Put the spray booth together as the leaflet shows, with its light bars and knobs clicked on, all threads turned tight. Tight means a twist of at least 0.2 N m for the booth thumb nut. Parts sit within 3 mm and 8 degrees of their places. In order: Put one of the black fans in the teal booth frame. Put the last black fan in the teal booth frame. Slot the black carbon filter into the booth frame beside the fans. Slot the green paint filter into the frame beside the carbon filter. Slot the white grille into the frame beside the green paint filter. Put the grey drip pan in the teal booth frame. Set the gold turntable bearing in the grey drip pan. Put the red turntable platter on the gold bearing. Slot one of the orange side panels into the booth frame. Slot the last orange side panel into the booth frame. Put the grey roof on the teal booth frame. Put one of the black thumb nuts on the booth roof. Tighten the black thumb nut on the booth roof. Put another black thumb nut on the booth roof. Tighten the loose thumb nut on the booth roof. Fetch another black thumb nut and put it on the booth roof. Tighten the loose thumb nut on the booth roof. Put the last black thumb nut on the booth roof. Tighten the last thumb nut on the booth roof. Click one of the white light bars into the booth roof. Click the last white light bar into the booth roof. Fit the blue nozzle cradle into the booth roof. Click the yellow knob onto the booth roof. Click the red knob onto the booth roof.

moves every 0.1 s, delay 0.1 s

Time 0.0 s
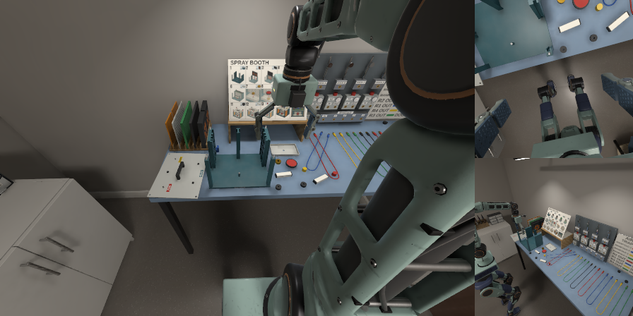C544 R535581359500600501600500504138e534500272 E498544

hold
R500498500
R500491500e500491500
R500483500e500482500
R500477500e500478500
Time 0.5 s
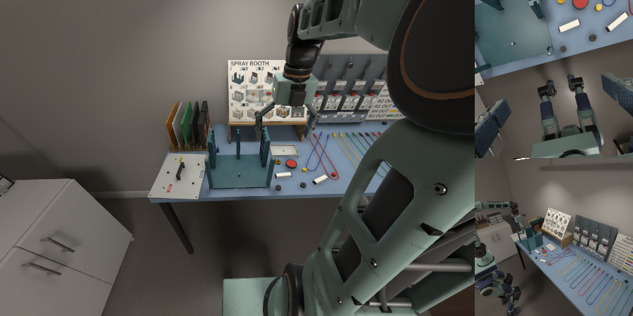C544 R535580359500600501600500504138e534502272 E498544

R500474500e500479499
R500476500e500480500
R500480500e500480500
R500481500e500480500
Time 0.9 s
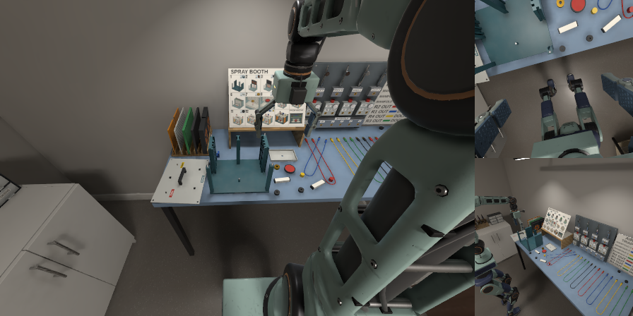C544 R535579359500600501600500504138e534501272 E498544

R500480500e500480500
R500483500e500480501
R500491500e500484501
hold
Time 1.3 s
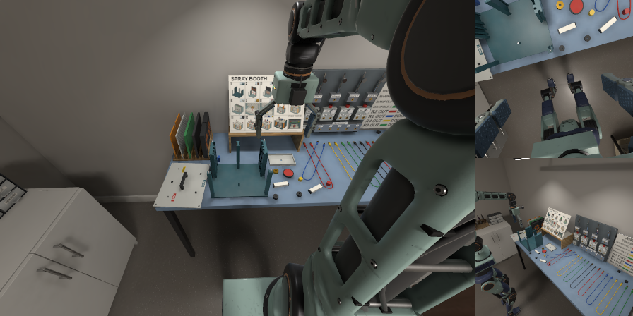C544 R535580359500600501600500504138e534501272 E498544

hold
hold
hold
hold
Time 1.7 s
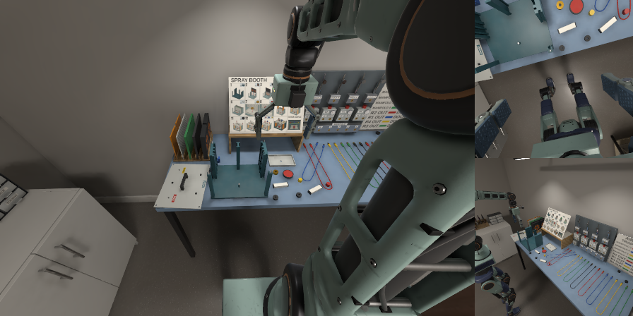C544 R535581359500600501600500504138e534500272 E498544

B501501500
B503505500
B506510500
B510515500
B513519500
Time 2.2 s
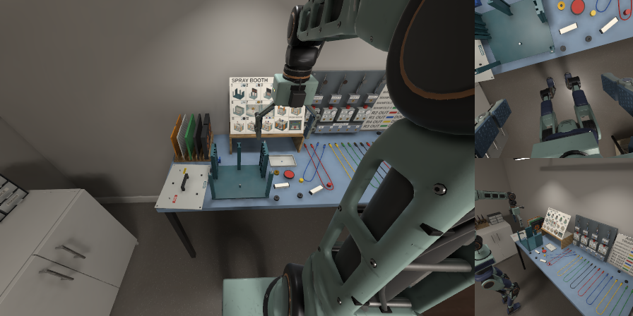C544 R535581359500600501600500504138e534500272 E498544

B516523500
B518527500
B520530500
B522532501
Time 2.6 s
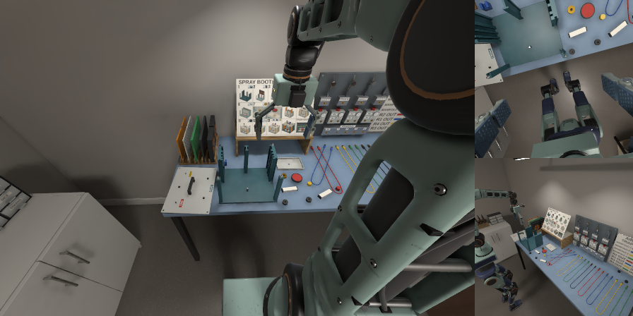C544 R535581359500600501600500504138e534500272 E498544

B523534501
B524536500
B525537500
B525537500
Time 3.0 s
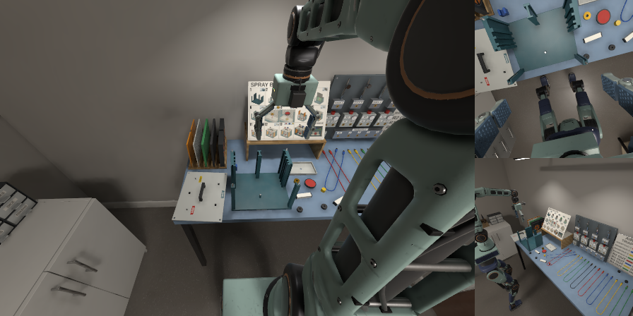C544 R535581359500600501600500504138e534500272 E498544

B525536500
B524535500
B522533500
B521531500
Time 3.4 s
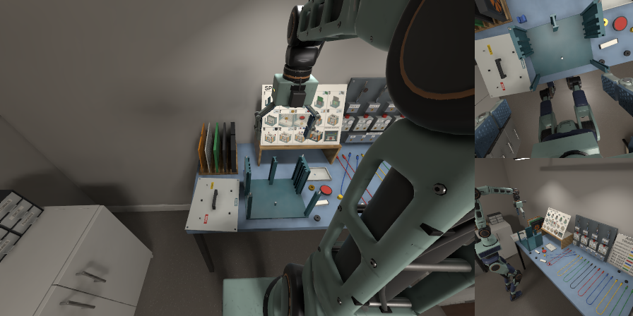C544 R535581359500600501600500504138e534500272 E498544

B519529501
B517525501
B514521500
B511517500
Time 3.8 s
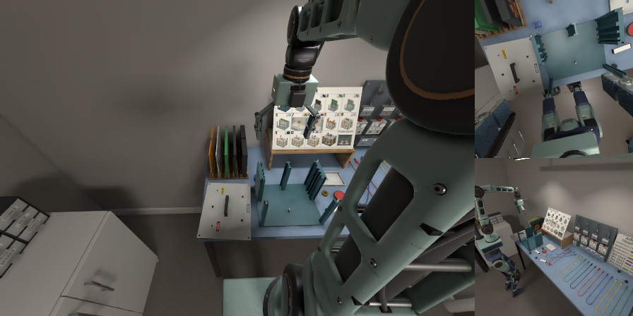C544 R535581359500600500600500504138e534500272 E498544

B508513500
B505508500
hold
hold
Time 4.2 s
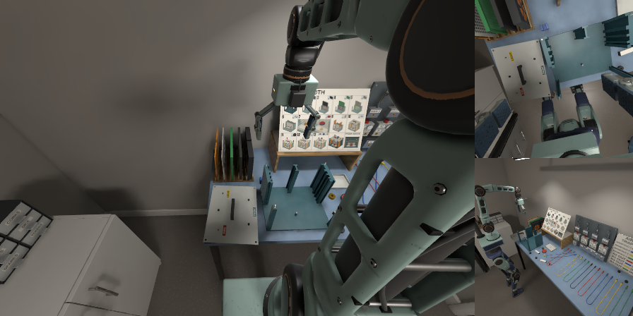C544 R535581359500600500600500504138e534500272 E498544

hold
hold
hold
E497504
E492514
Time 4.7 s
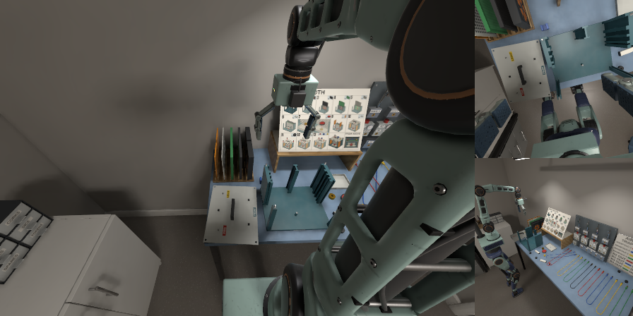C544 R535581359500600501600500504138e534500272 E498544

E488521
E490517
hold
hold
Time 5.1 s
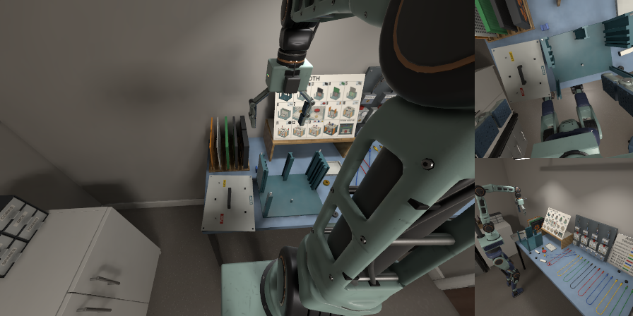C548 R530580361500600501600500508138e532499274 E496548

hold
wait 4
R500501501
R498503502499499498500
R496507504497498496500
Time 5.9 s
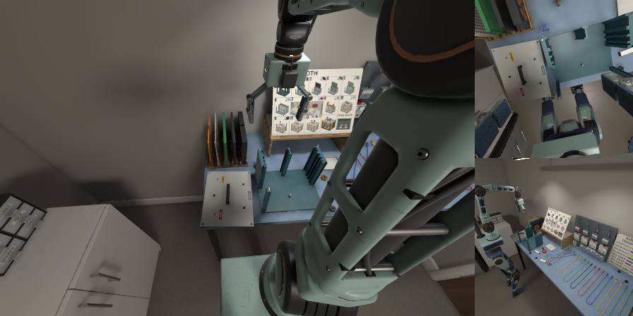C548 R529580362500600500600500509138e532499275 E495549

R494511506496497495500
R492514509495495494500e503505523
R491515511495495493500e505507528
R489517513495494493500e506509532
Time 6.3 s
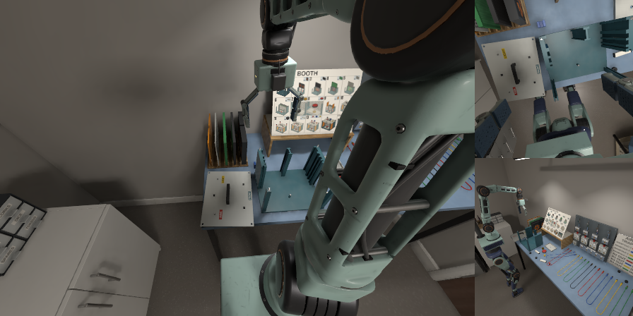C548 R526585365509599494599492515138e532500282 E495549

R485518515496493493500e507512535
R483519518497493493500e509515537
R482518521498493495500e511518538
R480516523500494497500e514520538
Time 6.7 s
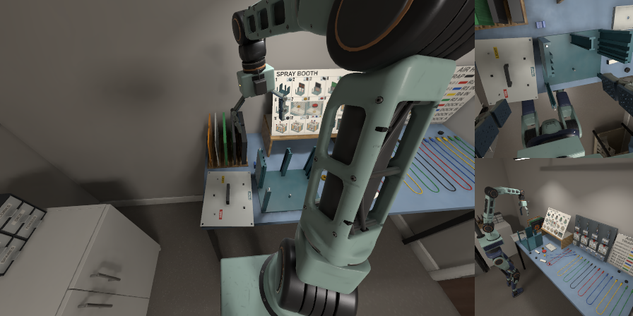C548 R519593372521597489595483525138e535505297 E495549

R478514524502495498500e516523537
R478511526504496500500e518525535
R480507527505498503500e520526532
R482503528506500505500e521528529
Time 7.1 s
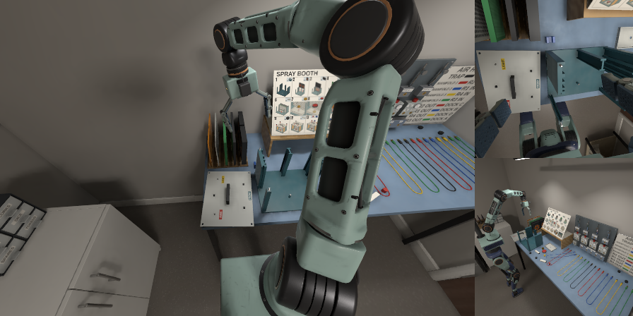C548 R510598383523597494593480531138e542516314 E495549

R486500527507503506500e521528525
R489497527507505508500e522528522
R494494527507506509500e522528519
R499493525506506508500e520526516
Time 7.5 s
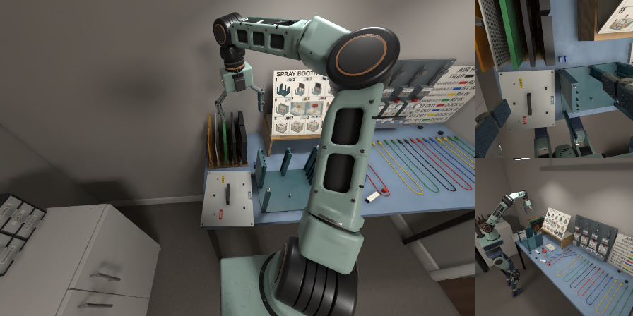C548 R504597395513599502596487524138e551528326 E495549

R502493521505507508500e517523513
R504494518505508507500e516521510
R505495515504507506500e513517507
R505496512503505504500e509512505
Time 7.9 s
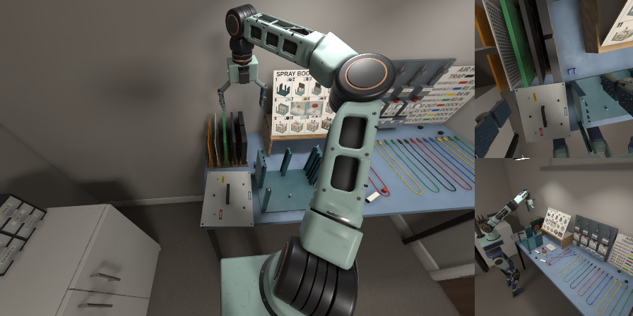C548 R505594404502600509599497513138e559539332 E495549

R503498508502503503500e505508503
R501499503e503504501
hold
hold
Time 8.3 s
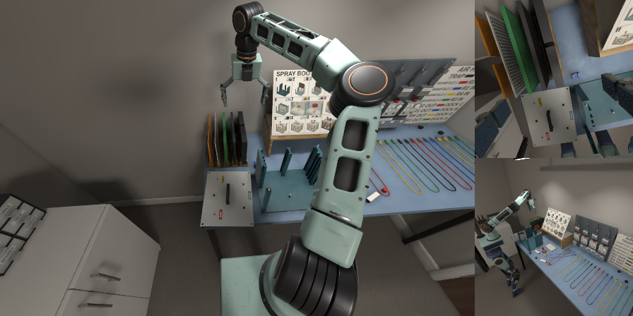C548 R506593407499599511600500509138e561543333 E495549

R500501500
hold
hold
R501523503500500500460
R501545506500501500460
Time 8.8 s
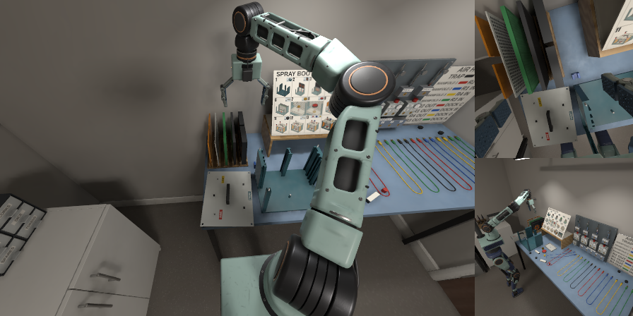C548 R506593407499599511600500509138e561543333 E495549

R501554508500501500460e510523508
R501549506500500500460e509523508
R501543505500500500460e507521507
R501537504500500500460
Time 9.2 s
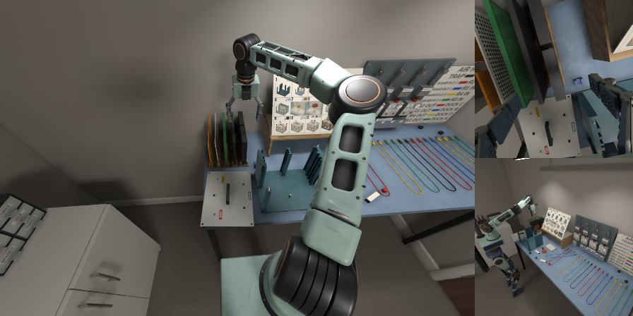C548 R506614410499599510600500508102e565551336 E495549

R499522503500500501460
R499507501501500500470
R500499500501500500500
hold
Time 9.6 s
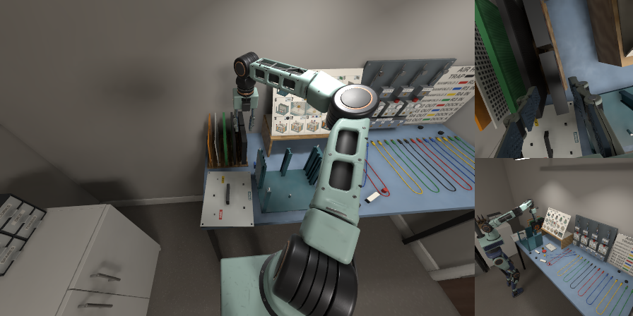C548 R506625411499599511600500508044e566556338 E495549

hold
R500500500
R500502500
R500512500
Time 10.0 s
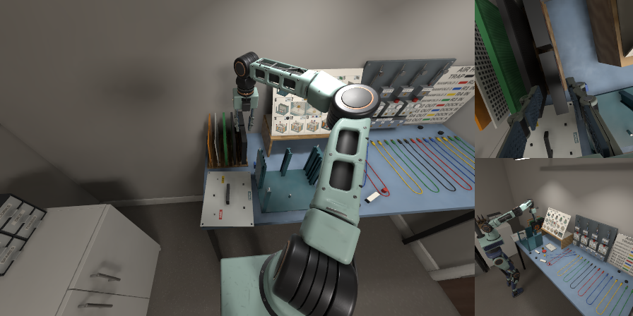C548 R507624411499599511600500508043e566556338 E495549

R501523500
R500527500
R500523499e504513503
R500513499
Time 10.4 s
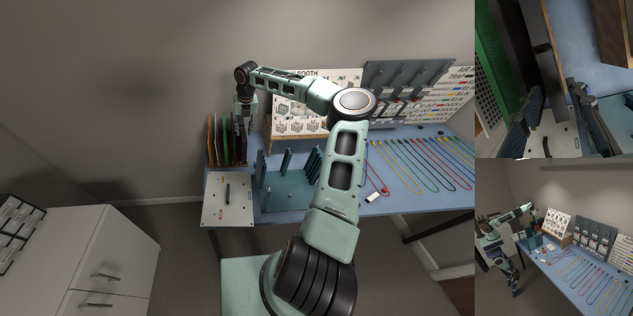C548 R507632411499599511600500508043e567559339 E495549

R500504500500500501500
hold
hold
R500500500500500500460
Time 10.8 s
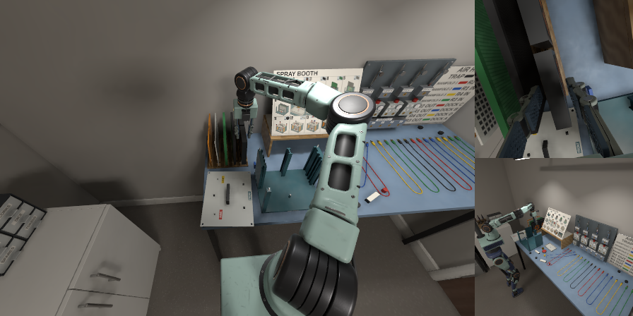C548 R507636411498599511600501508043e568561339 E495549

R500500500500500500460
R500500500500500500460
R500500500500500500466
hold
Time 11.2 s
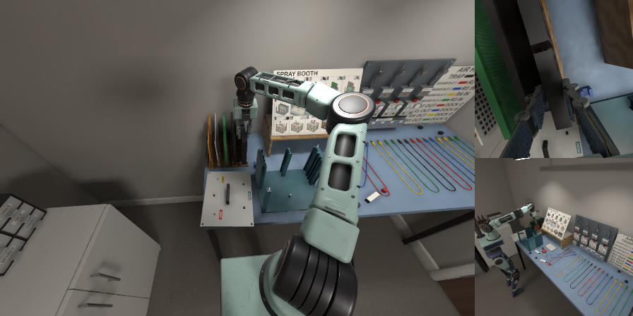C548 R507636411498599511600501508024e568561339 E495549

hold
R501497500
R501484500
R500469500
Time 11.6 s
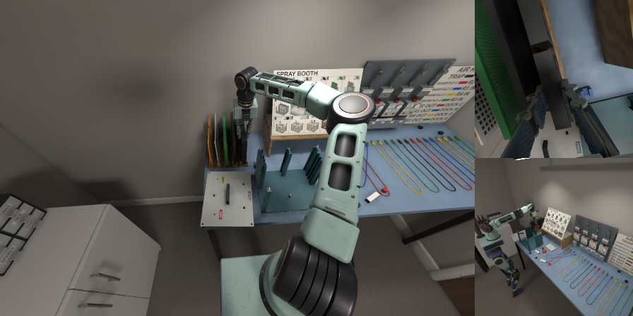C548 R507636411498599511600501508024e568561339 E495549

R500456500e493482496
R500449500e493481495
R501448499500501499500e491479495
R502449498500503499500e490478494
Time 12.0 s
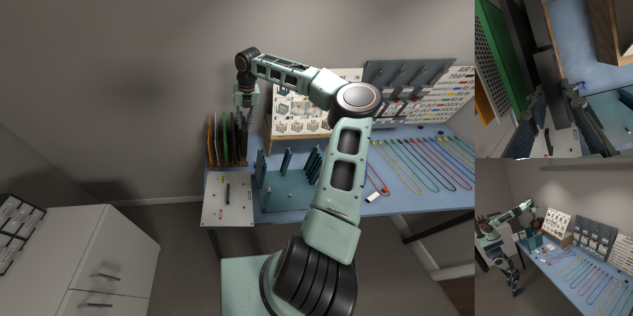C549 R507618411498599511600501508024e566553337 E495549

R507449493500510500500e494476489
R513453487500518500500e500475484
R521462481500526500500e508474480
R526471477500533500500e513474476
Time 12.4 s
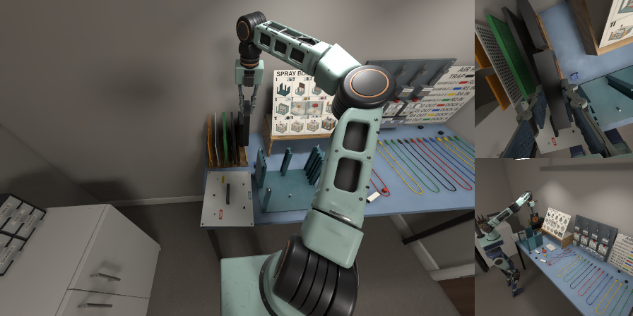C548 R510596408500599511600500493024e564543332 E495549

R528477475500536499500e514476474
R528479474499536499500e511478474
R528480474499536500500e509478473
R528481474499537500500e508479472
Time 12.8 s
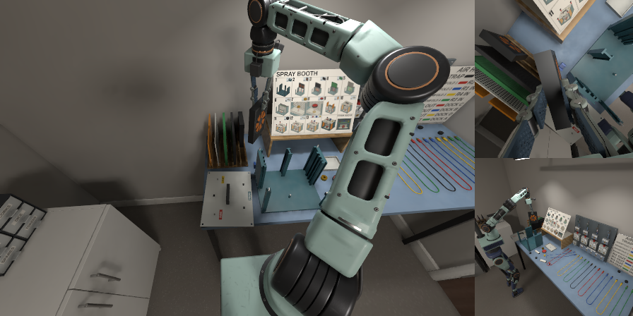C548 R522585397506599509583501444024e569532321 E495549

R528481474499537500500e506480472
R527482474499536499500e505481472
R526490476499533499500e505484474
R522501479500530500500e505487476
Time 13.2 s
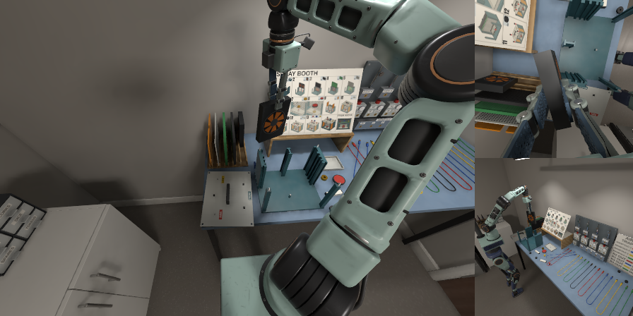C548 R534577386509599505540500408024e573523309 E495549

R513515487500520500500e506496487
R504524496499509500500
R500518501
R499506501500500500500
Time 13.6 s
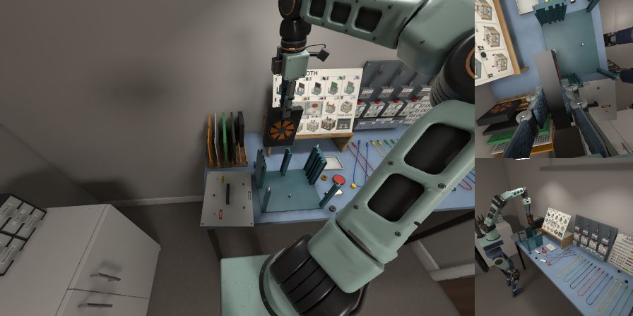C548 R540582380510599501510500401024e575521302 E495549

R500499499
hold
hold
hold
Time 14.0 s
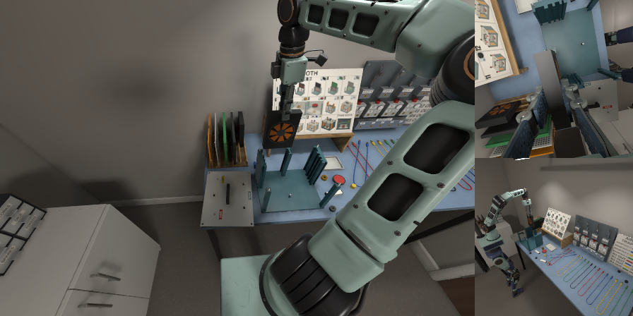C548 R540584380510599501510500401024e576521302 E495549

hold
R500506500500501500500
R500514501500502500500
R500516501
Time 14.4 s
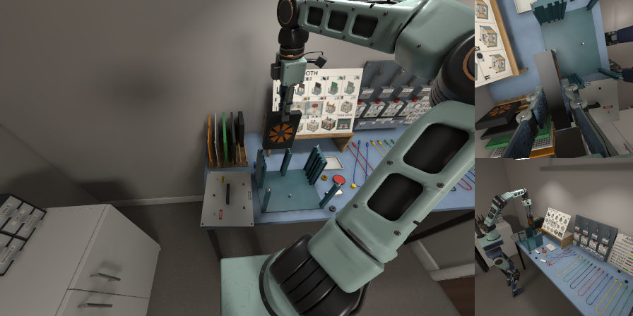C548 R540586380510599501509500400024e576521302 E495549

R500513501500501500500
R500510500
R500508500e504504502
R500506500
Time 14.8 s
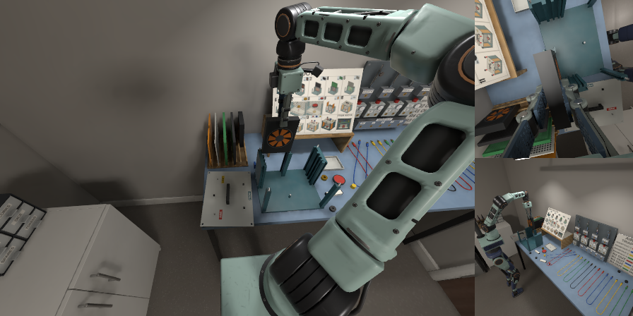C548 R540592380510599501508500400024e576522303 E495549

R501505500
hold
hold
hold
R499511499501500500500
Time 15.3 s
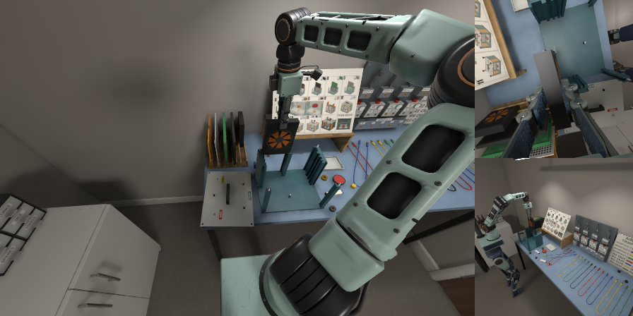C548 R540594380510599501508500400024e577523304 E495549

R499524498
R500533498501500500500e508508503
R500536499e509511506
R500537500e508511508
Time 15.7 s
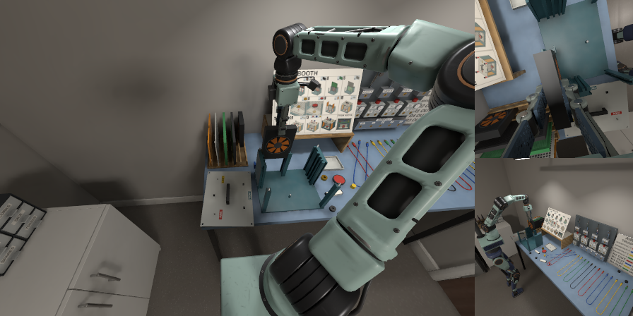C548 R540603380511599502508501400024e579525304 E495549

R499537500e506511509
R500537500e506512509
R500536500e505513509
R500535500e505513510
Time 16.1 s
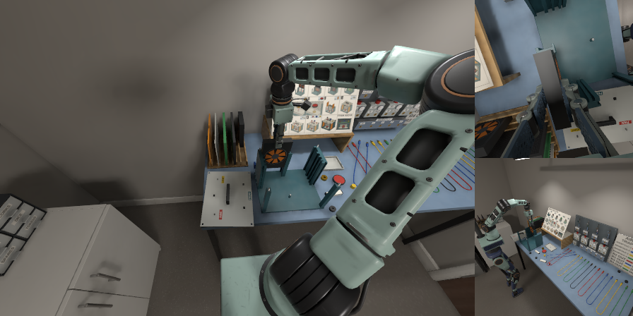C548 R540620380511599502508501400024e582530308 E495549

R500532500e504512510
R500522500e502508507
R500514500e501506504
R499505500e501503502
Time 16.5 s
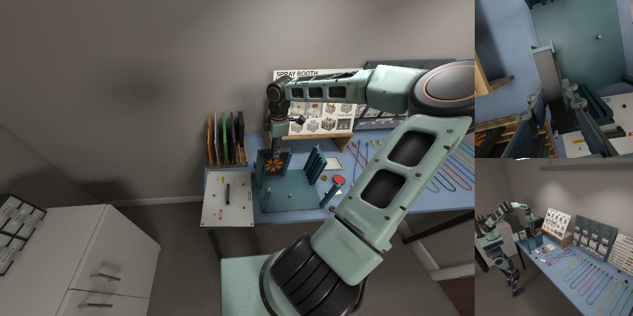C548 R540634380510599502508501400024e584535312 E495549

hold
R500500500
hold
R500501500500500500511
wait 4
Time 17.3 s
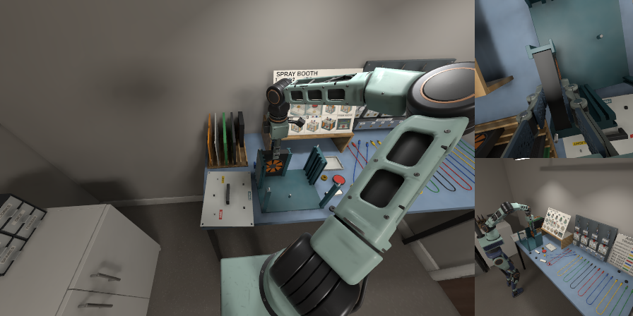C548 R540635380510599502508501400024e584536313 E495549

hold
hold
hold
hold
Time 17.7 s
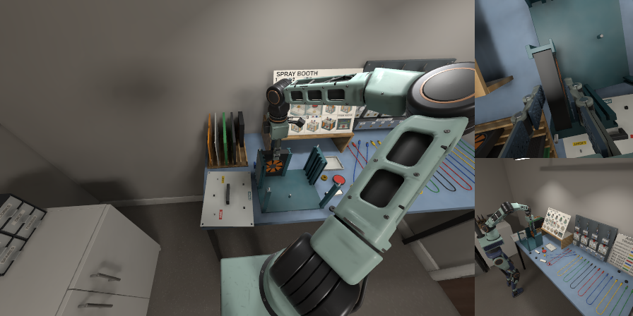C548 R540635380510599502508501400035e584536313 E495549

hold
R498479503500498500508
R495459507500494499500e493487493
R488459517500485499500e490495504
R482472529500476499500e487505517
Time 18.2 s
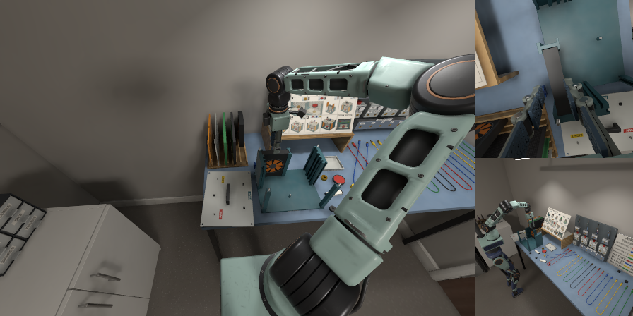C548 R539624382511599503515502401035e582533312 E495549

R477486539500469498500e484514527
R474496541501466497500e483520532
R473501541502465497500e482521531
R473502542502465498500e481521528
